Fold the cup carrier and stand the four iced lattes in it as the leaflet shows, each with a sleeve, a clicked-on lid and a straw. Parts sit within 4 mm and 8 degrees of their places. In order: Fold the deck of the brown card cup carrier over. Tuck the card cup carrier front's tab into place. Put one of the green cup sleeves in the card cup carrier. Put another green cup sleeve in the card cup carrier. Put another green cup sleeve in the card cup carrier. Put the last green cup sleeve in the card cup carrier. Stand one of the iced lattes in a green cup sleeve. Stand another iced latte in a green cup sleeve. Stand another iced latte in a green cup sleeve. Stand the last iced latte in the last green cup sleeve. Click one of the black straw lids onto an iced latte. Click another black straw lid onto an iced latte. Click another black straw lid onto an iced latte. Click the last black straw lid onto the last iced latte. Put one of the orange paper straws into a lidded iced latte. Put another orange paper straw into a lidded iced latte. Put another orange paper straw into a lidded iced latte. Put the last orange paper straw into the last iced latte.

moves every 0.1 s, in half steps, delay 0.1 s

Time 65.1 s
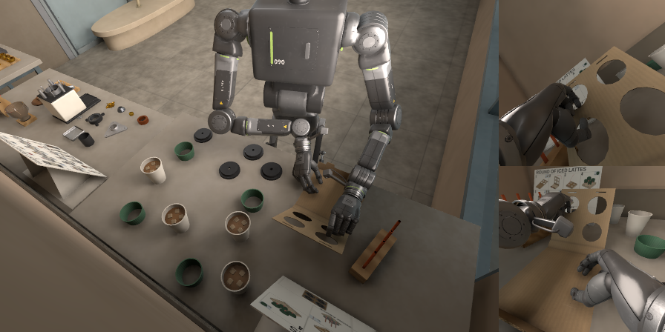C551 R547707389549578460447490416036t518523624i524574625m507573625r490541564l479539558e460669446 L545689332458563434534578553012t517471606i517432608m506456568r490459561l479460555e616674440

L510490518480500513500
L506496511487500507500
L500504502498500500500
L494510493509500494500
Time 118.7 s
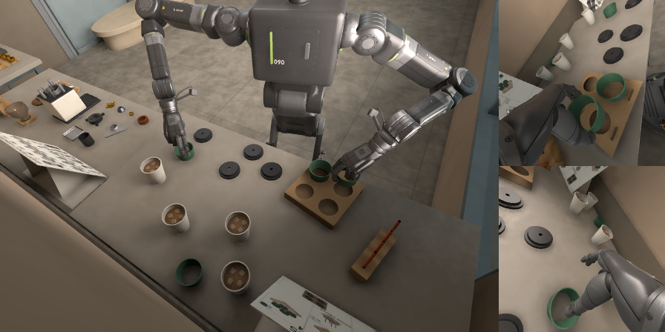C551 R419686434500600499523500403096t515490624i524603625m506603626r490541566l479539560e403592518 L569680382501600500597499523071t515495624i524409625m506409626r490459565l479461558e654638431

R467536538
R485528516
hold
hold
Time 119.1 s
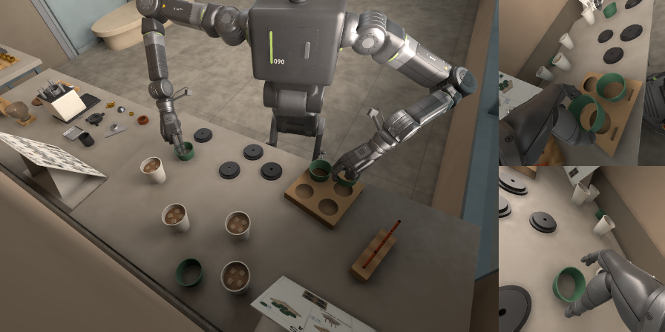C551 R413692442500600500523500403096t515490624i524603625m506603626r490541566l479539560e404590520 L569680382501600500597499523071t515495624i524409625m506409626r490459565l479461558e654637431

hold
hold
hold
R503500495 L501502496
R505500495 L501502494
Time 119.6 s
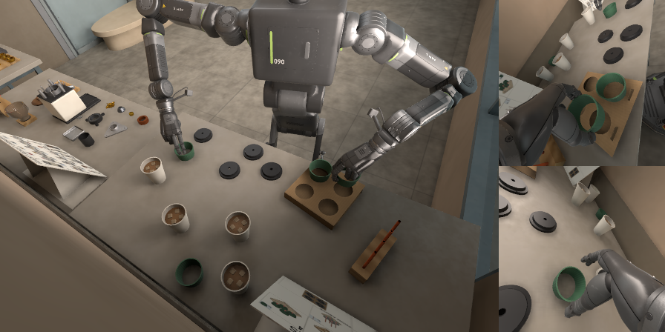C551 R413692442499600500523500403096t515490624i524603625m506603626r490541566l479539560e404590520 L569680382501600500597499523071t515495624i524409625m506409626r490459565l479461558e654637431

hold
hold
hold
R500524498 L505522497500500502500
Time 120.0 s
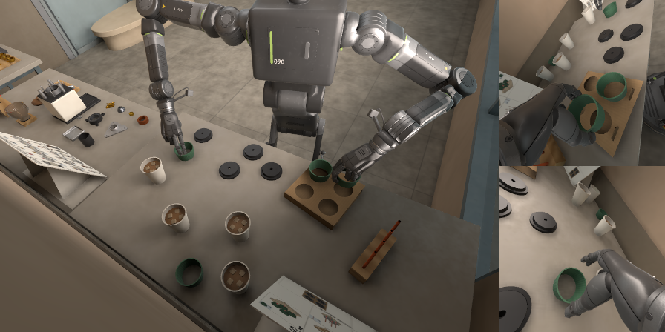C551 R413692441499600500523500403096t515490624i524603625m506603626r490541566l479539560e404590520 L569680381501600500597499523071t515495624i524409625m506409626r490459565l479461558e653637431

R499550496 L507546496
R501560496502500498500 L507560496
R499546496 L501556496
R500526498 L499544496500498500500
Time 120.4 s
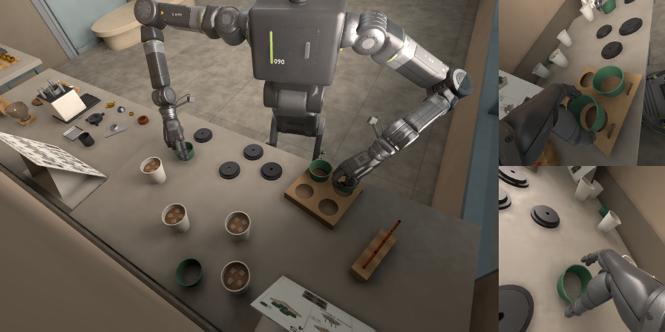C551 R414700441500600500523500403096t515490624i524603625m506603626r490541566l479539560e401594515 L570689381500600500597500523071t515495624i524409625m506409626r490459565l479461558e653640433

L500532498
L502518500
hold
hold
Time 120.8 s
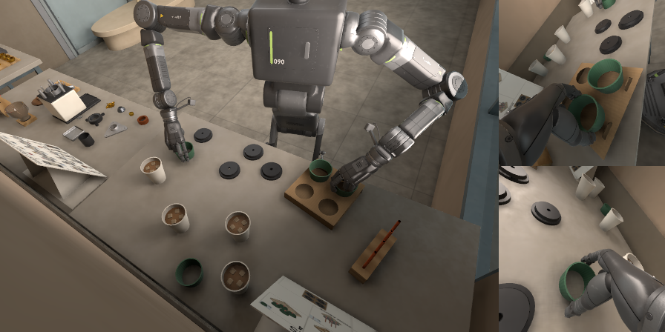C551 R414703441500600500523500403096t515490624i524603625m506603626r490541566l479539560e401596514 L570695381500600500597500524071t515495624i524409625m506409626r490459565l479461558e651643435

Rt500505501i500498501m500498500
R500500498t500511501i500492500m500492500 Lt500499500i500501500
Rt500513501i500489500m500489500 Lt500501500i500499500m500499500
Rt500504500i500490500m500489500 Lt500502500i500498500m500498500
Rt500503500i500497500m500495500 Lt500502500i500497500m500497500
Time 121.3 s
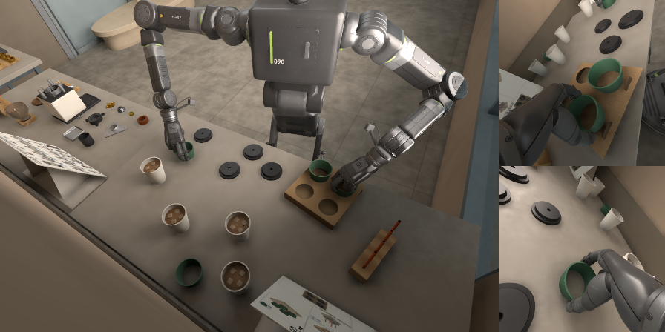C551 R413703441500600500523500403081t515500625i523595626m506596625r490541566l479539560e401596514 L570695381500600500597500524072t515496624i524409625m506409626r490459565l479461558e651643435

Rt500501500i500501500m500501500 Lt500503500i500497500m500497500
Rt500507501i500499500m500501500r500500499l500500499 Lt500507500i500494500m500494500
Rt500510501i500496501m500497500r500500497l500500497 Lt500507500i500496500r500500501l500500501
Rt500510500i500495500m500495499l501500497
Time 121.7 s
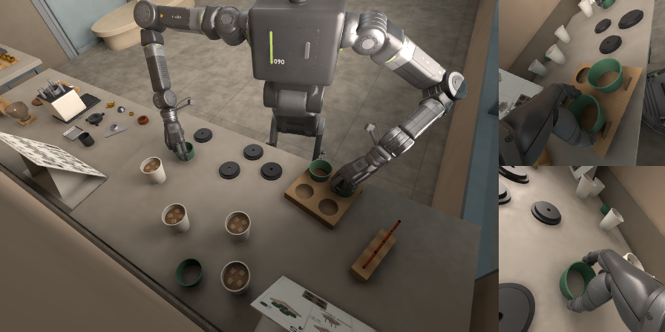C551 R413703441500600500523500403076t515502625i523593626m506593626r490541566l479539559e401596514 L570695381500600500597500524080t515499624i524404625m506405626r490459565l479461558e651643435

Ri500494500m500494499r500500497
R500494498m500495500r500500497l501501498 L500494498
R502472498t501510500i500493500m500494500l500500498 L500470498
R505444493t501511500m500493500r500500497l500500498 L499444494t500503500i500498500m500498500
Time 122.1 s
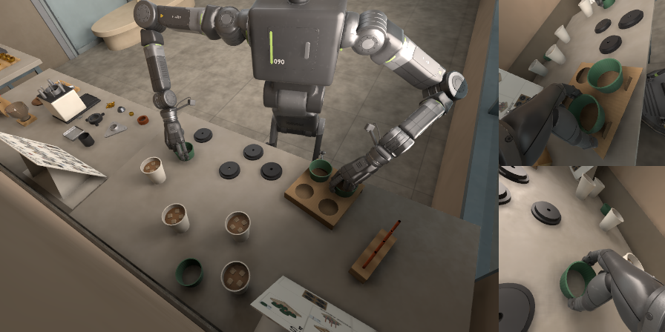C551 R413703441500600500523500403072t515505625i524591625m506591625r490541562l479540556e401596514 L570694381500600500597500524088t515505624i524402625m506402626r490459566l479461559e651643435

R518420480i499493500r500500497l500500498 L490426482500494500500t500505500i500495500m500495500
R537412461t500509500i499495500m500495500l500501498 L476426466500486500500
R557422440t500506500i499496500m500497500r499501497l500501498 L456436440500478500500
R569442423t500504500i500498500m500498500r499501498 L441452417500472500500
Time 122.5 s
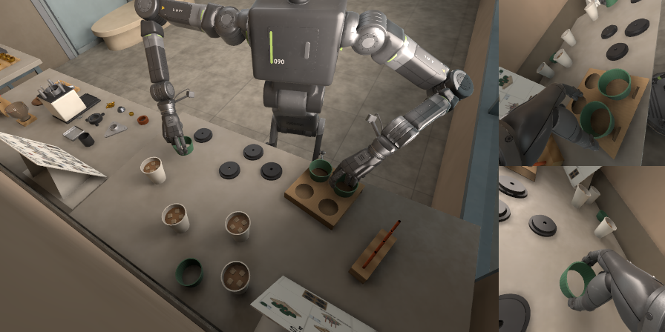C551 R417689438500600500523500403069t515506625i523589625m507590625r491540559l479540553e403590518 L568682378500600500596500527096t515509624i524397625m506398626r490459566l479461559e652640430

R577464411t500502500m500499500r499501500 L429468401500468502500e408562416
R578478409t500501500i500499500r500501502l500500501 L426478397500466500500
R585488410r500500503l500500502 L424486398500466500500
R587492413t500501500m499500500r500500503l500499503 L427488399498466500500
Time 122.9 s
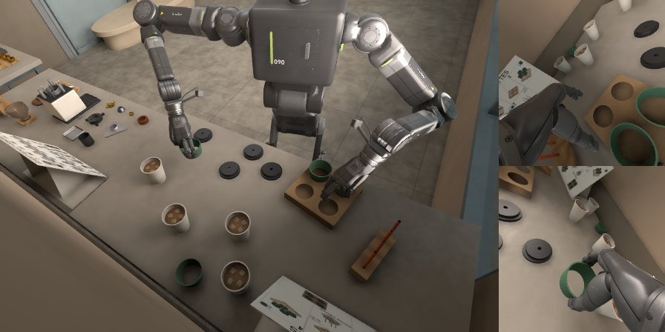C551 R431681422500600500523500403070t515505625i523589625m507590625r490542558l478541552e400598510 L555675361500600500589500546096t515509624i524397625m506397626r490459566l479461559e636650415

R591496419t500501500i500500501r500499503l501499503 L430494403498470500500
R596498424 L433496408498472500500
R600498431t500501500r500499502l501500502 L447500426498478500500
R605498438t500502500i500498500m501499500e515560382 L462500447498486500500
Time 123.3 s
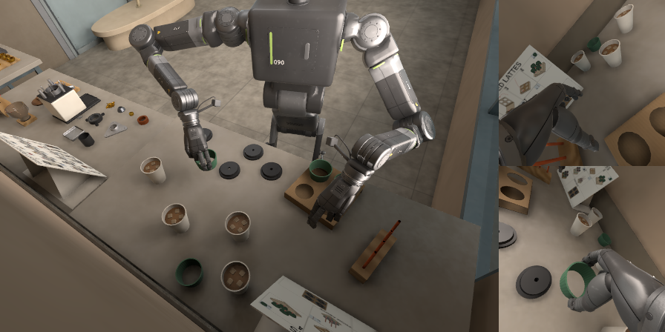C551 R448680406500600501523500403071t515504624i523590626m506590625r490541562l479540556e397611490 L541673342500600500577500564096t515509624i524397625m506397626r490459566l479461559e617654401

R611496447t500507501i500496500m501497500r500500499l500501500e525556382 L481500471498492500500
R614498452t501510501i500495500m501496500r500500497l500500498e537556381
R616498458t501509500i500496500e547556387
R617498464t501509500m500496500r500500497l500501498e558552389
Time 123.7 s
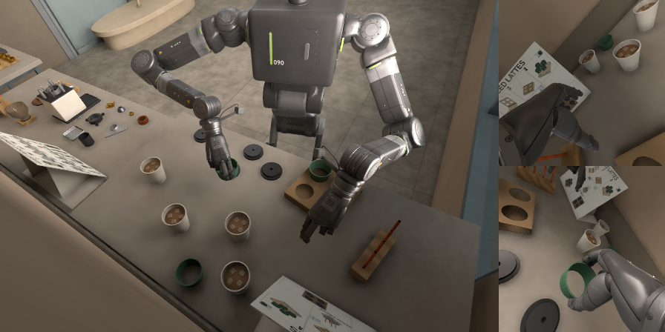C551 R469680394501600501523500403070t515505625i524589626m507590625r490541562l479540556e401622467 L535673334500600500572500569096t515509624i524397625m506397626r490459566l479461559e609653397

R616498468t500510500i499495500m500495500r500501497l501501498
R616498470t500508500i499496500m500496500l501501498
R619498474t500505500i500497500m500497500r500501498l500501498
R620496476t500503500i500498500m500498500r500501499e592534408
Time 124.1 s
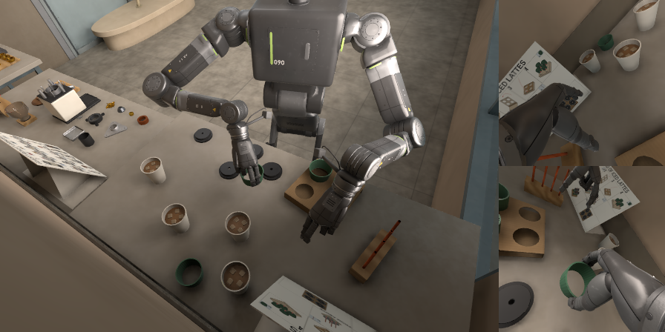C551 R491680387500600501523501403068t515506625i523589626m507589626r490541558l479541553e414632446 L536674334500600500572500569096t515509624i524397625m506397626r490459566l479461559e609653397

R620498478t500501500i500499500m500499500r500501500l500499500e596526415
R620498480r500500502l501499502e602522422
R615498485t500501500m499500500r500499503e602520435
R608498489t500501500i499500500r500499503l500499503
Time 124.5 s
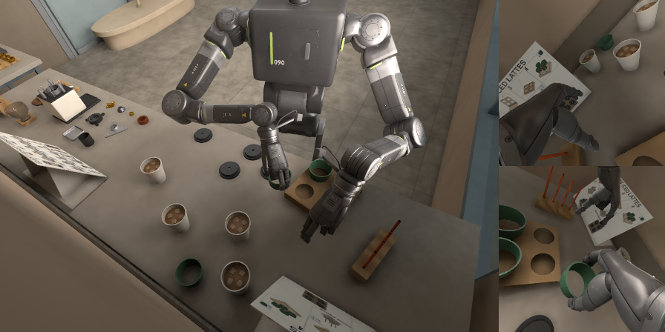C551 R515680382500600501523501403069t515505625i524589626m507589626r490542558l478541553e433638429 L536674334500600500572500569096t515509624i524397625m506397626r490459566l479461559e610653397

R588496491t501500500i500501500r500499503
R562498495r500500503l500499502
R529498500m501500500l501500502
R509498502t499502500i500498500
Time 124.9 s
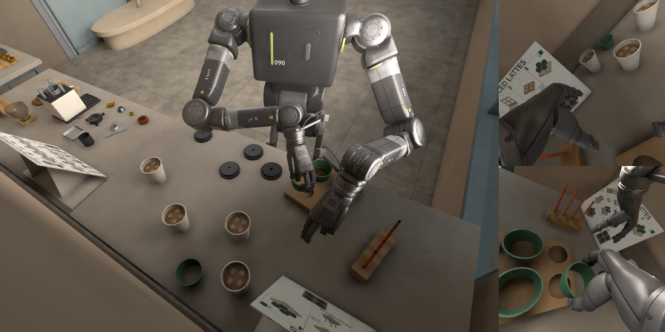C551 R533680380500600501523501403071t516504625i523590626m506590626r490541562l478540556e449641420 L536674334500600500572500569096t515509624i524397625m506397626r490459566l479461559e610654397

Rt499504500m501499500l501500500
Rt499505500i500497500m500498500r500500498l500500498
hold
Rt500503500i500498500
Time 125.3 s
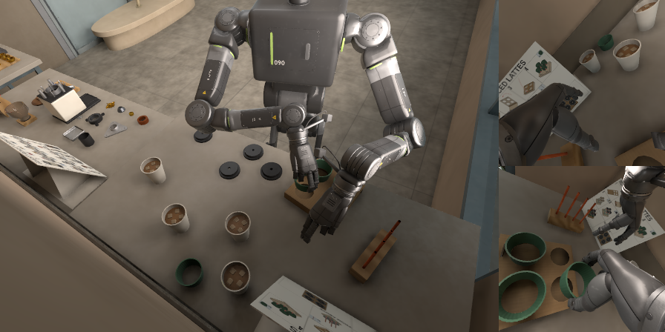C551 R534680380500600501523500403070t515505625i524590625m507590626r490541563l479540557e451641420 L536674334500600500572500569096t515509624i524397625m506397626r490459566l479461559e609654397

Rt500502500
Ri500499500l500500501
Rt500502500m500499500r500500501
R495498505t500501500 L497496507
Rr500500502l501500501
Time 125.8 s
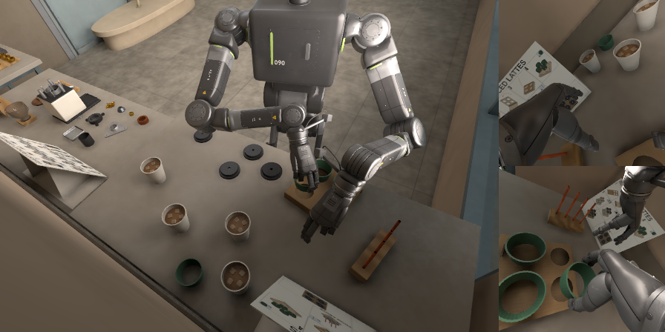C551 R534680380500600500523500403071t515504624i524589625m506590626r490541561l478540556e451641420 L536674334500600500572500569096t515509624i524397625m506397626r490459566l479461559e610654397

R497498505
Rt501501500l500500501
Rr500500501l500500501
L498498502
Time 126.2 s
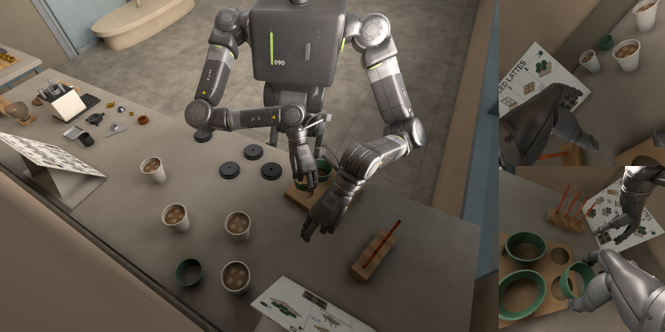C551 R534680380500600500523500403071t515504624i524589625m506590626r490541563l479540557e450641420 L536673335500600500572500569096t515509624i524397625m506397626r490459566l479461559e610654397

R499504504
R504524509
R505544511498500500500t500502500
R504554509
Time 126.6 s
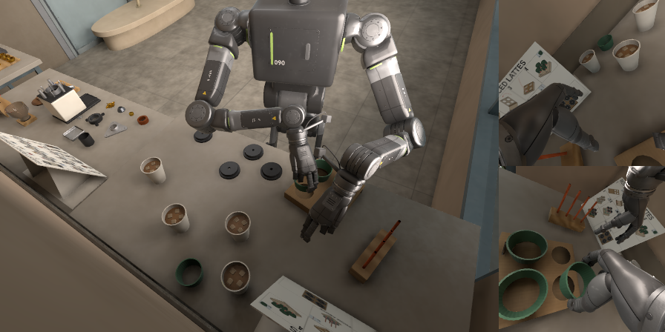C551 R534683381500600500523500403072t516503624i524589625m506590626r491541564l479540558e450642421 L536673335500600500572500569096t515509624i524397625m506397626r490459566l479461559e610654397

R501552506r500500501l500500501e503516512
R498542502
R498528502t500501500
R498514502i500499500m500499500r500500499l500500499
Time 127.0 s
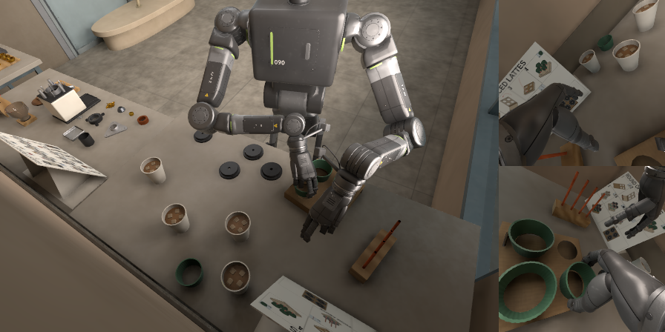C551 R535693381500600500523500403072t516503624i524589625m506590626r491541565l479540558e451646423 L536673335500600500572500569096t515509624i524397625m506397626r490459566l479461559e610654397

Rt500499500i500501500m500501500r500500499
Rt500498500i500502500m500502500
R498498502t500498500i500503500m500503500
Rt500497500i500503500m500503500
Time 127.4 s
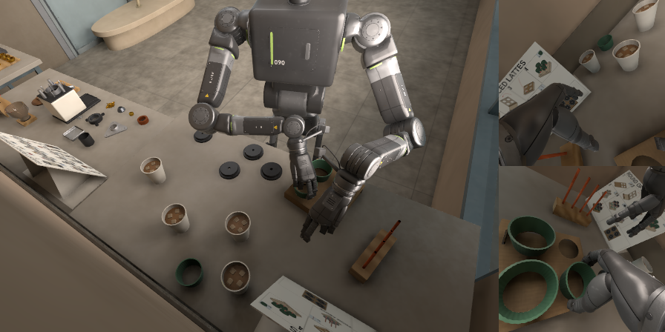C551 R535694381500600500523500403074t516502624i524591625m506591626r491541564l478540558e451647424 L536673335500600500572500569096t515509624i524397625m506397626r490459566l479461559e610654397

Rt500494500i500507500m500507500r500500501l500500501
Rt500494500
Rr500500502
Rl501500501
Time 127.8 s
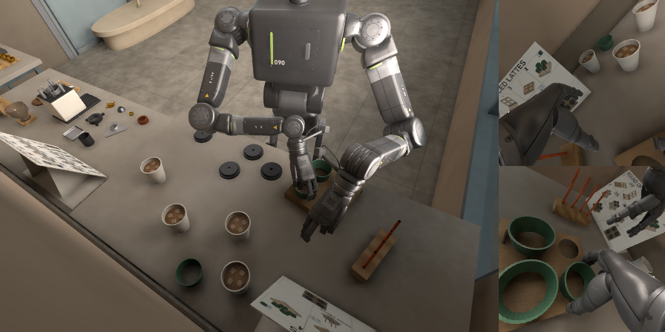C551 R535694381500600500523500403088t515495624i524598625m507598626r491541565l478539558e451647424 L536673335500600500572500569096t515509624i524397625m506397626r490459566l479461559e610654397

R498490502
R498466502
R496442499t500497500i500504500m500504500
R484426493t500496500i500505500m500505500
R462426486
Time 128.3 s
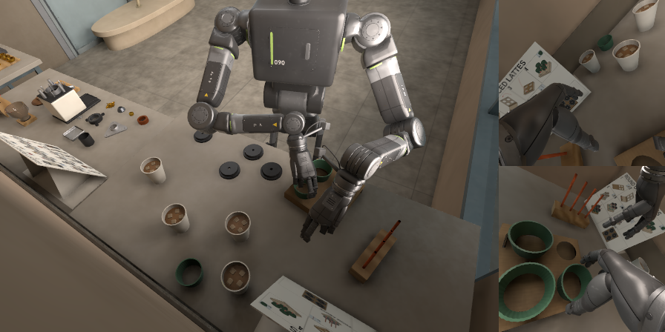C551 R534689381500600500523500403090t515494624i524599625m507599626r491541566l479539559e451645423 L536673335500600500572500569096t515509624i524397625m506397626r490459566l479461559e610654397

R432438472e444456498
R409454459
R395468451
R391476450
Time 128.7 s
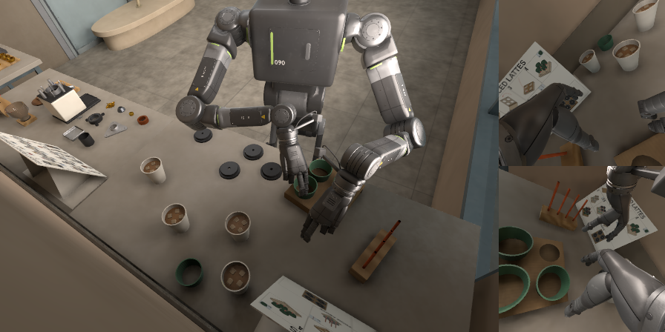C551 R523677376500600500523500403096t515491624i524603625m507603626r491541566l479539559e441637422 L536673335500600500572500569096t515509624i524397625m506397626r490459566l479461559e610654397

R391484450
R393488450
R392494448e444468533
R393496450
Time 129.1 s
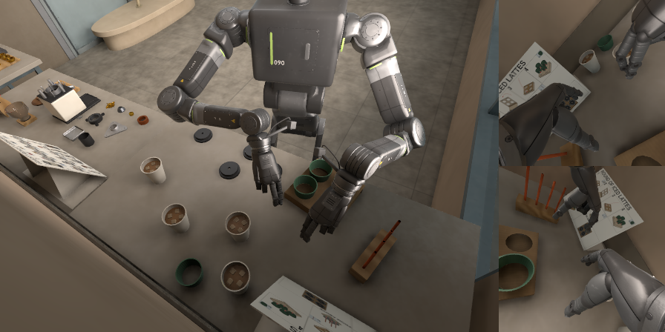C551 R502674366500600500523500403096t515491624i524603625m507603626r491541566l479539559e427632429 L536673335500600500572500569096t515509624i524397625m506397626r490459566l479461559e610654397

R393496450
R405498457
R425498465
R450498478
